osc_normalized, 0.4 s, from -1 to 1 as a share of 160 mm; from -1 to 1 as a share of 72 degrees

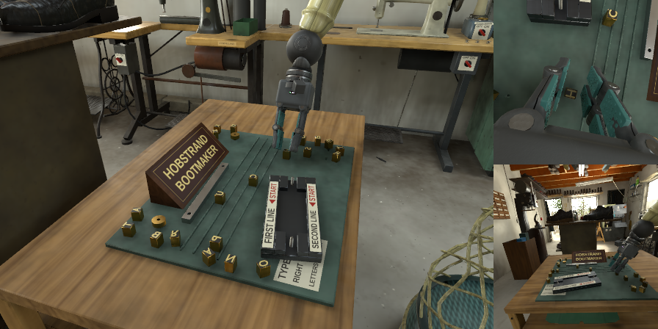R 678 -14 60, 7 50 -87, 99 -14 0, 29. Base. Camera 585 729 432, 22 -84 -50, -97 -25 0

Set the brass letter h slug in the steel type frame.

[0.003, 0.001, -0.046, 0.000, 0.000, -0.007, 0.49, 0.000, 0.000, 0.000]
